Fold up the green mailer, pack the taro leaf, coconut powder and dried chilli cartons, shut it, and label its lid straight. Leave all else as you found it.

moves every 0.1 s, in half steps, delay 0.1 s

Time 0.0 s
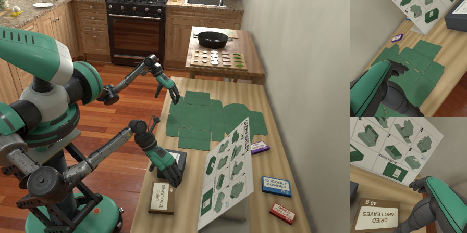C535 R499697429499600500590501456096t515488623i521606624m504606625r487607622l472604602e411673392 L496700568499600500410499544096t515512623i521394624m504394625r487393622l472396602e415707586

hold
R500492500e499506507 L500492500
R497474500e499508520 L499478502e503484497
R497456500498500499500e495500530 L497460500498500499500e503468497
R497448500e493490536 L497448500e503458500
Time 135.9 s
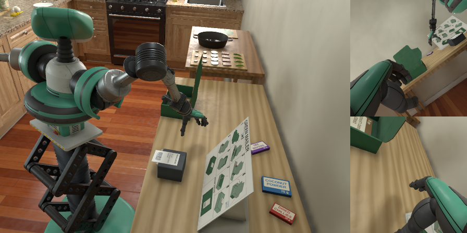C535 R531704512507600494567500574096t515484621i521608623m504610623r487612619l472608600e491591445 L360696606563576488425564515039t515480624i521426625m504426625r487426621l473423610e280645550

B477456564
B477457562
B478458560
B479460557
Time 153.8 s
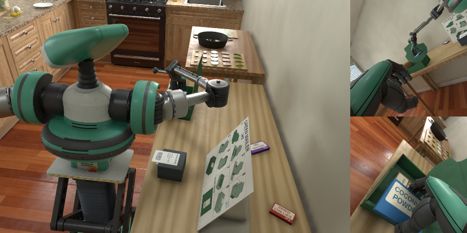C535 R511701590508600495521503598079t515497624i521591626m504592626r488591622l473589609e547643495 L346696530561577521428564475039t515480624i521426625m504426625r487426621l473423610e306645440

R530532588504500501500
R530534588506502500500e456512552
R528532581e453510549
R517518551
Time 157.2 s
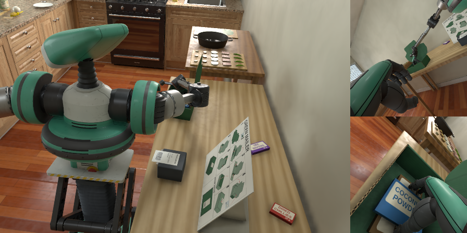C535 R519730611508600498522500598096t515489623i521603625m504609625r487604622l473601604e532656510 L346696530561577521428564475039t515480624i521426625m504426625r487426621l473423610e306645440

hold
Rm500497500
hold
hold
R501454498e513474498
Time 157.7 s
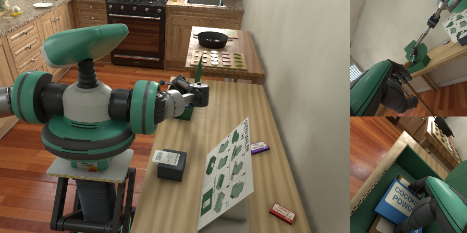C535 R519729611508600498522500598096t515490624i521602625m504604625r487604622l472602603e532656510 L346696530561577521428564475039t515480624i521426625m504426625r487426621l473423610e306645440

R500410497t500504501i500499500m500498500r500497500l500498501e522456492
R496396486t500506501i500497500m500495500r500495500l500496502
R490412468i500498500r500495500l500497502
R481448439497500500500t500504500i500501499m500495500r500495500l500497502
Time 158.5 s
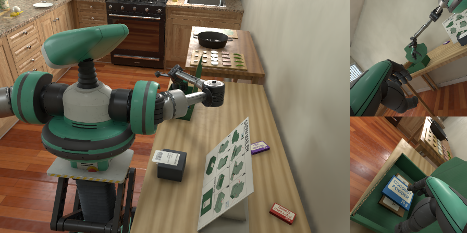C535 R511708588508600497521501598083t515498625i521595627m504597625r487597622l472597606e547645494 L346696530561577521428564475039t515480624i521426625m504426625r487426621l473423610e306645440

R466504398494500500500t500500499i500504498m500499500
R466504398t500497499i500504498
R466504398494498500500i500507498
R466506398t500496500
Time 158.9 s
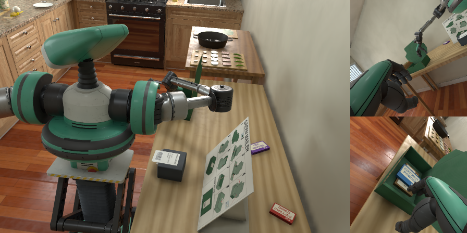C535 R505709569508600495521503598080t515500624i521594627m504595625r487597622l472597606e552644486 L346696530561577521428564475039t515480624i521426625m504426625r487426621l473423610e306645440

R466504398494498500500
R466504398
R468506405t500511501i500504499m500497500l500502499
R479504441496500502500t500501500i501507498m500501500l500501500
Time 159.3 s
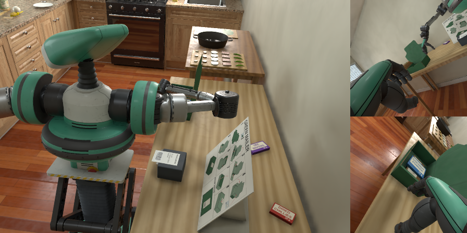C535 R497709545508599493520505598081t515499625i520595627m504595625r487597622l472598606e556645474 L346696530561577521428564475039t515480624i521426625m504426625r487426621l473423610e306645440

R492502478t500499500i501504498m500501500l500499500
hold
hold
hold
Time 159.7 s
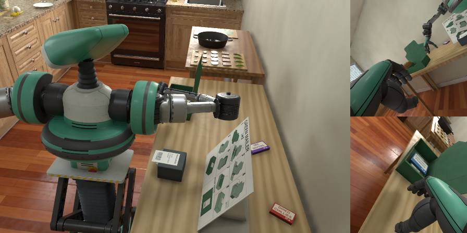C535 R496710542508599491520507598082t515499625i521595627m504596625r487597622l473594607e556645473 L346696530561577521428564475039t515480624i521426625m504426625r487426621l473423610e306645440

Ri500504498
R500500500t500503500i500507498m500499500
R503502500502502501500t501515501i500501500m500496500
R508506499500504506500t501526500i500494501m500492500
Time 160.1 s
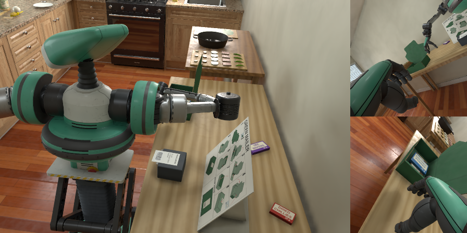C535 R496710542507599492520507598079t515502625i521597627m504595625r487597622l473593608e556645473 L346696530561577521428564475039t515480624i521426625m504426625r487426621l473423610e306645440

R518510497501506508500t500496499i500505498m500501500
R528512495504510511500i500504498
R538514493504512514500i500504498
R546514489504514514500t500495500i500501500m500501500
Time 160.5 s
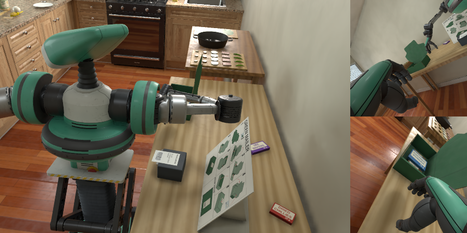C535 R501712542499600493526507596081t515501624i521598626m504595625r487597622l473593608e558644464 L346696530561577521428564475039t515480624i521426625m504426625r487426621l473423610e306645440

R558514487505516512500t500497500i500498500m500501500
R571512481508516509500i500498500
R579506478509516505500
R583500473507514501500
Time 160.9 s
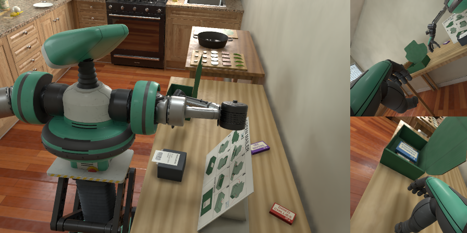C535 R513715539491600498536505593083t515498624i521596626m504596625r487597622l473593608e559642453 L346696530561577521428564475039t515480624i521426625m504426625r487426621l473423610e306645440

R584492472507510498500e486414451
R580486471505504494500e483386467
R582480468505498488500e474370478
R578472469503492484500e466370487
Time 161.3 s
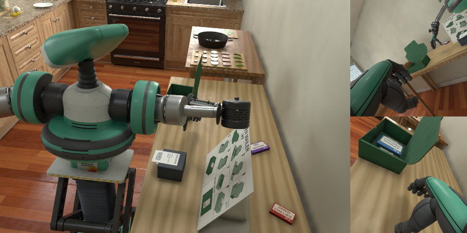C535 R532712532495600504542499591083t515498624i521596626m504596625r487597622l473593608e555624439 L346696530561577521428564475039t515480624i521426625m504426625r487426621l473423610e306645440

R556470477499488486500e465392502
R537474484498486487500e466414513
R523478488496484489500e465424520
R512480492494484492500e468434525
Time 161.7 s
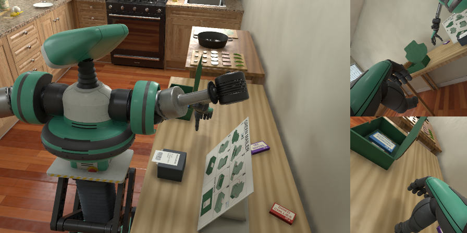C535 R541707528503600503533496594083t515498624i521596626m504596625r487597622l473593608e549608440 L346696529561577521428564475039t515480624i521426625m504426625r487426621l473423610e306645440

R504486495492484494500e471446528
R500490497494486495500e477458527
R497494497495488496500e481470523
R497494500497492497500
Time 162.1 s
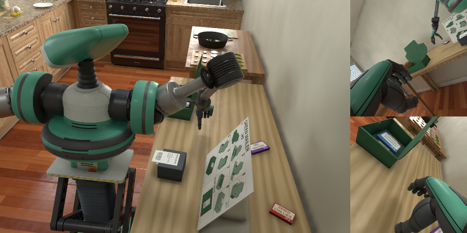C535 R542704527508600499521500598083t515498624i521596626m504596625r487597622l473593608e542594447 L346696530561577521428564475039t515480624i521426625m504426625r487426621l473423610e306645440

hold
hold
R507498501
R545494509500502500500
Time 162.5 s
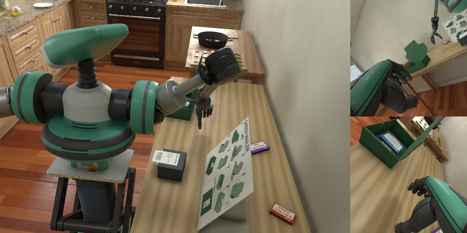C535 R542704528509600498520500598083t515498624i521596626m504596625r487597622l473593608e541593448 L346696530561577521428564475039t515480624i521426625m504426625r487426621l473423610e306645440

R585490517500506500500
R604488520500508500500
R605488521500508500500
R607488520500508500500
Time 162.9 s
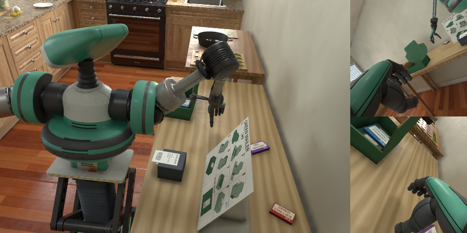C535 R563701531508600498524500597083t515498624i521596626m504596625r487597622l473593608e539590455 L346696530561577521428564475039t515480624i521426625m504426625r487426621l473423610e306645440

R605488518500508500500
R606486514501508498500
R606488508501508498500
R607492494500508500500
